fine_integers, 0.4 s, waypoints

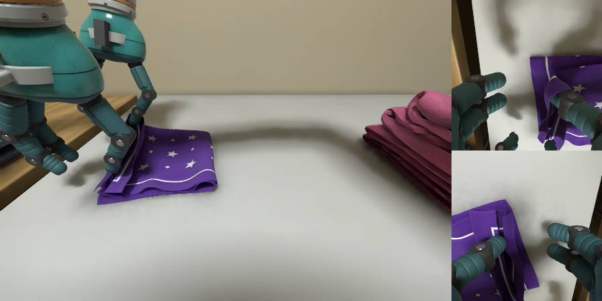R 386 174 46, 16 14 -98, -1 99 14, 40, tips 0 -29 145, 12 28 146, -12 28 147. L 501 189 60, -19 17 -97, 5 -98 -18, 40, tips 0 29 146, 12 -28 147, -12 -28 147. Base. Head 0 31. Camera 191 0 178, 85 0 -52, 0 -100 0
38616,17361,4556,0,29712,2123,4041,0,-2937,14519,1152,2830,14631,-1151,2798,14660,50110,18867,6034,-29501,-918,2702,3994,0,2915,14553,1152,-2814,14669,-1151,-2764,14664,0,0,0,12,5489

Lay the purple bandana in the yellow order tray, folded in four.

38518,18106,5891,33,29718,2096,4036,0,-2986,14531,1152,2880,14623,-1152,2816,14646,50234,19484,7156,-29489,-929,2703,4001,0,2926,14515,1151,-2841,14676,-1152,-2776,14658,10,-19,0,12,5483
